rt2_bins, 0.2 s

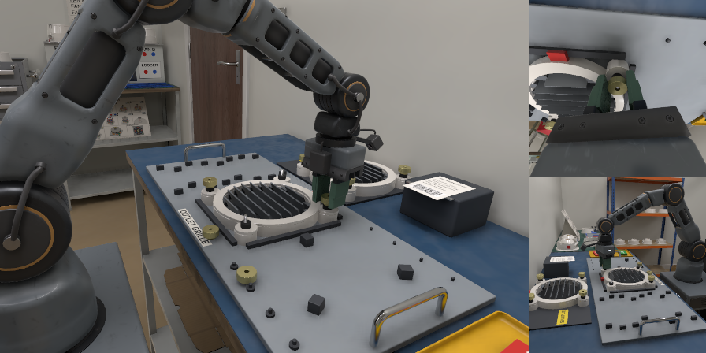R 535 13 861, -2 0 -100, 25 -97 -1, 27. Base. Camera 132 -475 1129, 45 82 -35, 88 -47 3

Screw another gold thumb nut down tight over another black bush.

0 128 128 128 127 127 39 255 128 128 128
